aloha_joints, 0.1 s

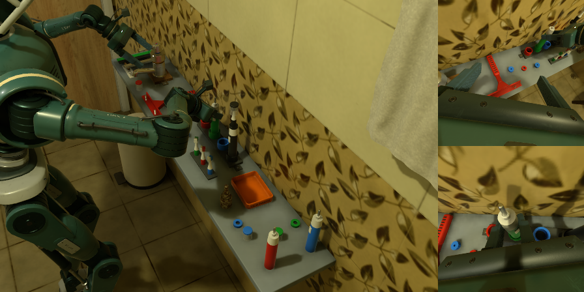R joints 78 33 -104 97 -155 50 81, 593 -87 110, 73 19 -65, 24 -97 -1, 27. L joints 22 57 -21 131 -123 63 13, 460 192 225, 62 -45 -64, -59 -80 -1, 110. Torso joints 453. Camera 48 -1097 1003, 36 65 -67, 88 -48 0
[0.378, 0.992, -0.369, 2.280, -2.141, 1.104, 0.219, 1.00, 1.364, 0.572, -1.818, 1.689, -2.708, 0.869, 1.421, 0.24, 0.453]

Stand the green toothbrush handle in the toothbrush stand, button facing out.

[0.379, 0.992, -0.369, 2.281, -2.141, 1.105, 0.219, 1.00, 1.332, 0.518, -1.778, 1.678, -2.734, 1.041, 1.529, 0.00, 0.453]
